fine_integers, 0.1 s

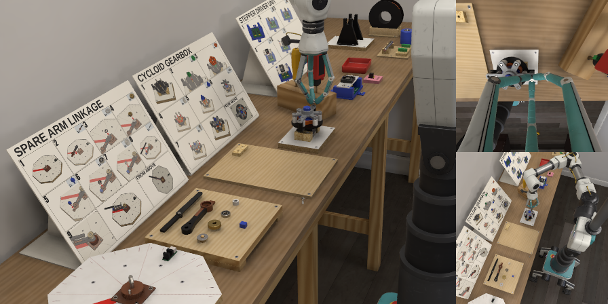R 414 -242 97, 0 0 -100, -47 -88 0, 5, tips 0 -8 199, 7 4 200, -9 5 200. Camera -207 1316 770, 46 -77 -44, -87 -48 -6
41418,-24170,9651,30439,-7680,10,523,0,-847,19923,720,424,19983,-915,454,19953

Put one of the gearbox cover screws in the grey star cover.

41465,-24196,9229,30444,-7680,15,0,0,-453,19797,127,83,19754,-341,146,19726
